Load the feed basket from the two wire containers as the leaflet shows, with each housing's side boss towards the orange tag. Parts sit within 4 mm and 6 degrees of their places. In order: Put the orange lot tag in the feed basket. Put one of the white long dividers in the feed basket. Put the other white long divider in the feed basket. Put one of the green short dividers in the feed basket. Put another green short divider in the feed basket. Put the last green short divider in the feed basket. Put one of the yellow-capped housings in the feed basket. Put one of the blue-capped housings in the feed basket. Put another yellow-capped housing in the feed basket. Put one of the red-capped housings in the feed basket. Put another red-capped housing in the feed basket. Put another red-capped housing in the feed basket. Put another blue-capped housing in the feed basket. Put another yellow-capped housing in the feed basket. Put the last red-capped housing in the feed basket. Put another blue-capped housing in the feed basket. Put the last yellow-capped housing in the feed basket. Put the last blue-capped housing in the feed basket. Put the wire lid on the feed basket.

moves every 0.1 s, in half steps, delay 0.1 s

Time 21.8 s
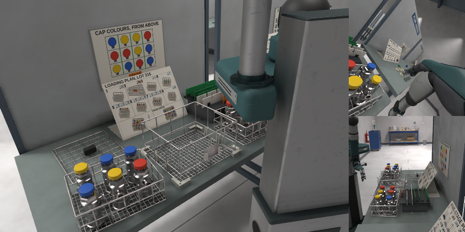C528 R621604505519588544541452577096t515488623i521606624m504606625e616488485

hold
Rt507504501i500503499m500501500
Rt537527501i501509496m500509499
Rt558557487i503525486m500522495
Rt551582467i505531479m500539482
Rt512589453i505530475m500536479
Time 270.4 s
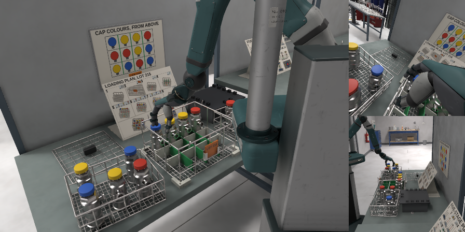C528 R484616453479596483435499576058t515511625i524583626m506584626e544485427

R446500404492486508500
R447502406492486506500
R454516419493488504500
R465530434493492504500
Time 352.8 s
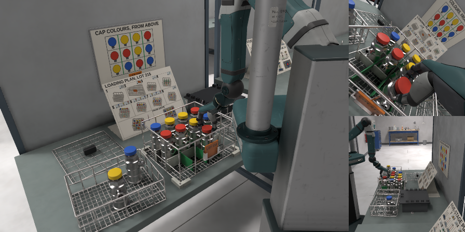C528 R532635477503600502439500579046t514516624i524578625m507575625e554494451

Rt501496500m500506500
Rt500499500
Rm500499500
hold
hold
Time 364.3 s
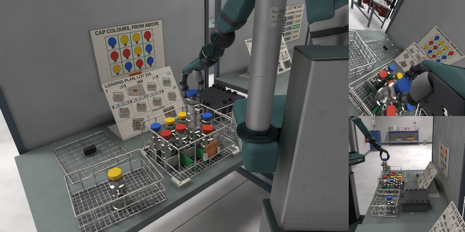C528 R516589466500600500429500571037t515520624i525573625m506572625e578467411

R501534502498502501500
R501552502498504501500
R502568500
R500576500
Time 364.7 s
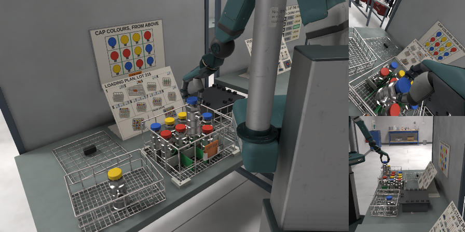C528 R517601467500600498431501572037t515520624i525573625m506572625e569470420

R500578500
R500578500
R502576499
R502572499
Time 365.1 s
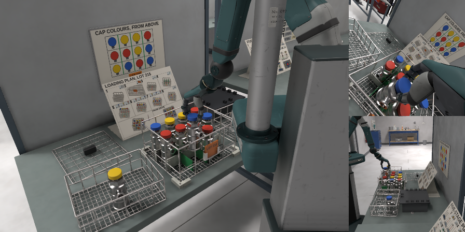C528 R517618467500600498431501572037t515520624i525573625m506572625e556480433

R500564498
R500554498
R500540498
R500528500
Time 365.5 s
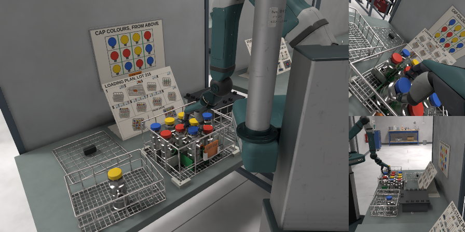C528 R517631466499600498431501572037t515520624i525573625m506572625e547491441

R500518500
R502512500
R500506500
R500502498
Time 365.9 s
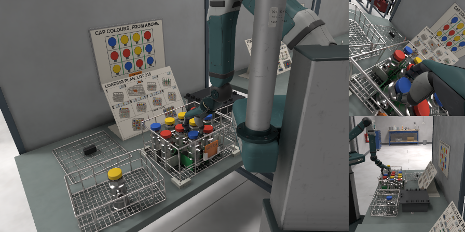C528 R517634466499600498431501572037t515520624i525572625m506572625e546494443

hold
hold
hold
R500498500
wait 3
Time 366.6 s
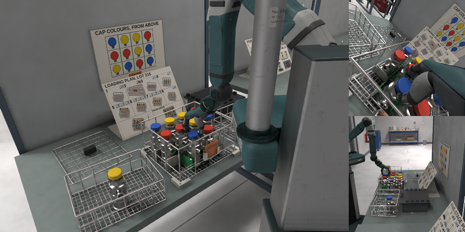C528 R516634466499600498431501572038t515519624i524573625m506572625e546494443

R500498500
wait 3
R500500500t501516496i498491498m500493498
R502502500t500505500i499497500m500498500
R502504500t500499500i500501500m500501500
Rt500497500i500504500m500504500
Rt500495500i500506500m500506500
Rt500490500i500511500m500511500
Rt500493500i500508500m500508500
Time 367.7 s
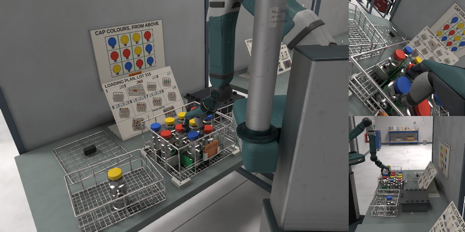C528 R517635466499600498431501572047t515515625i524578625m506577625e545494444

Ri500504500
hold
Rt500501500
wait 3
R500496500
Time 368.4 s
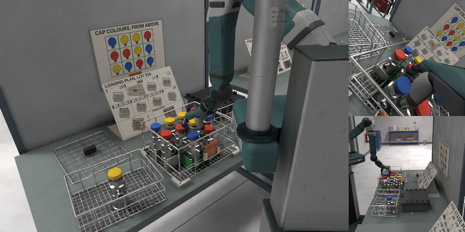C528 R517635466499600498431501572058t515510625i524584625m506584625e545494444

R500492500
R500486498
R500480498
R500472500
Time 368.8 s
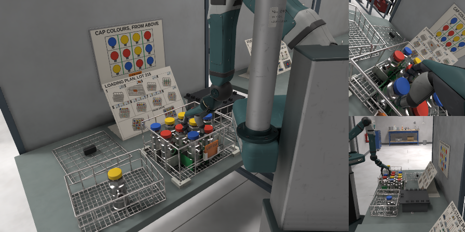C528 R517632466499600498431501572058t515510625i524584625m506584625e547492442

R500464500
R499454498
R491448494500498502500
R476452480499498506500
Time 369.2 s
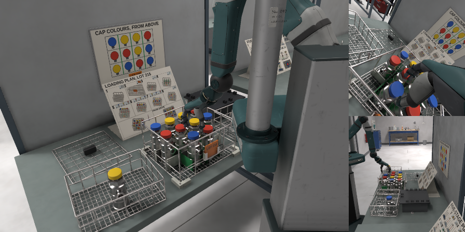C528 R516622466499600499430500572058t515510625i524584625m506584625e553484435

R457464465496498509500
R438480452493498513500
R424492442490496514500
R417498436488496516500
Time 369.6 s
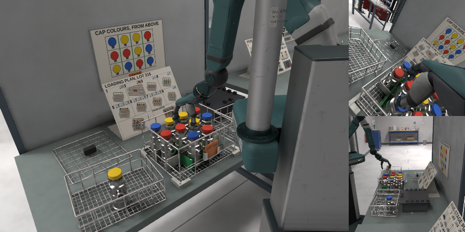C528 R503617456490599494429497570058t515510625i524584625m506584625e550481428

R416500432487498517500
R416500432487498517500
R416500432485498517500
R414498431484500517500
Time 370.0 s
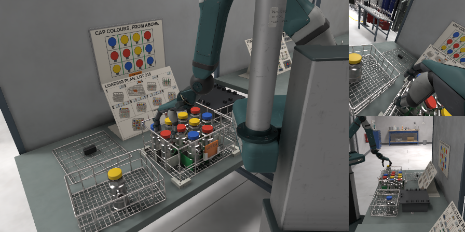C528 R485617442479596484428495570058t515510625i524584625m506584625e542484422

R414498431484500515500
R416500432484500515500
R418502432482502514500
R417500434482502514500
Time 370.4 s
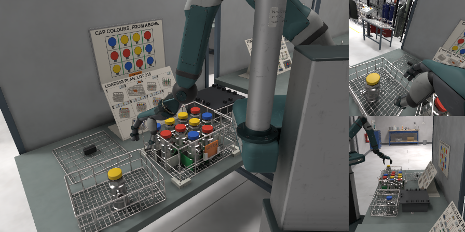C528 R466617428469591473429497571058t515510625i524584625m506584625e534489415

R419504437482502514500
R432518444483502510500
R447532456487502509500
R467544473492502506500
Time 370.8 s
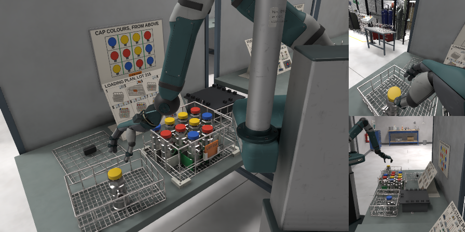C528 R450620416461585463430500572058t515510625i524584625m506584625e526496410

R486548488495502503500
R495534495
R500516500
R502506500
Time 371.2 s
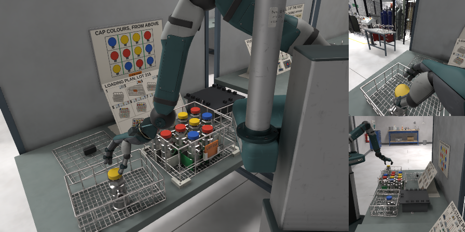C528 R448628414460583462431500572058t515510625i524584625m506584625e521503410

hold
hold
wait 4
R500504500t500504500i499495500m500495500
R500510500
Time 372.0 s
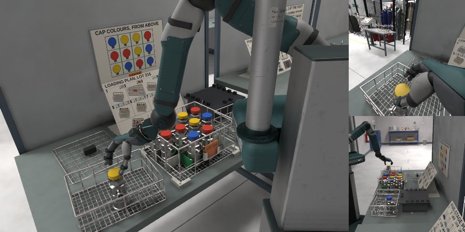C528 R448628414460583462431500572058t515511625i524583625m506584625e521503410

R502518500t500504500i500495500m500495500
R502524500t500504500i500495500m500495500
R501524502t500504500i500495500m500495500
R500522502t500504500i500495500m500495500
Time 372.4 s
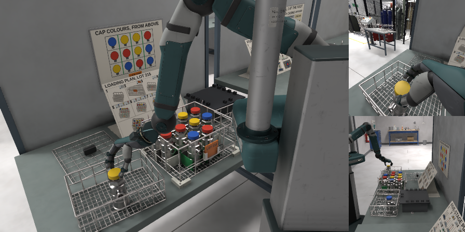C528 R449632414460583462431500572048t515515625i524578625m506578625e519506411

R500516500t500504500i500495500m500495500
R502508500t500504500i500498500m500495500
R502504500t500499500i500500499m500498500
Rt500504499i500497499m500499499
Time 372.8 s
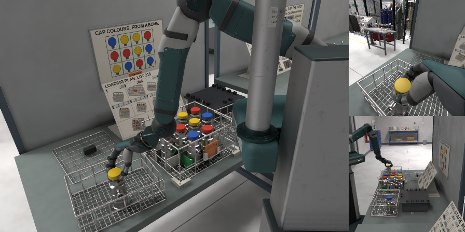C528 R449635414460583462431500572040t515518625i524574626m506572626e517509411

Rt500508499i499495500m500498499
Rt500507499i499496500m500499499
hold
R500500500502498500500i500495499m500498499
R500500500505496497500
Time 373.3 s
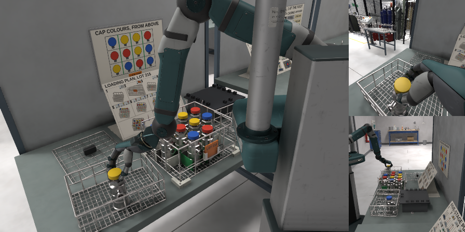C528 R449635414460583462431500572039t515519625i524574626m506572625e517509411

R498498500506492493500
R497496497511486488500
R497496497518480486500t500507499
R497496497520476484500
